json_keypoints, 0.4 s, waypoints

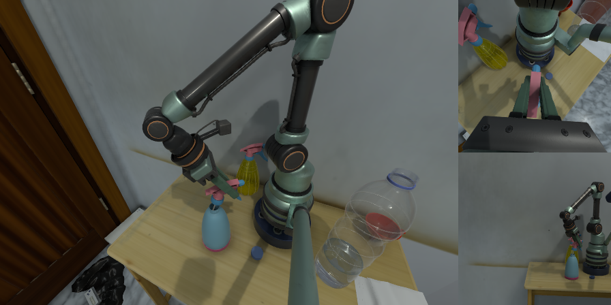R 129 106 205, -43 -35 -83, -62 79 -1, 17. Camera 16 380 524, 33 -75 -57, -91 -41 0
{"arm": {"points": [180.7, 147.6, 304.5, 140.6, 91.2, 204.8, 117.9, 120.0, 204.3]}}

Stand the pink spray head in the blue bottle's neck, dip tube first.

{"arm": {"points": [182.8, 146.2, 294.9, 137.5, 97.3, 194.6, 125.2, 113.0, 194.5]}}
